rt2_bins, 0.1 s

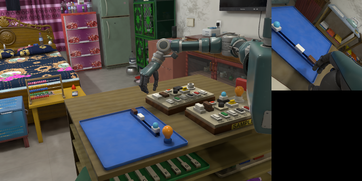R 519 -389 115, 0 0 -100, 62 78 0, 33, tips 15 23 124, 24 71 126, 7 71 125, -10 40 66, -21 39 60. Base. Camera 190 749 528, 32 -89 -33, -95 -32 -6

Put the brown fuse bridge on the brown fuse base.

0 139 142 124 128 129 122 167 128 128 128 128 128 128 128 128 128 128 128 128 128 128 128 128 128 128
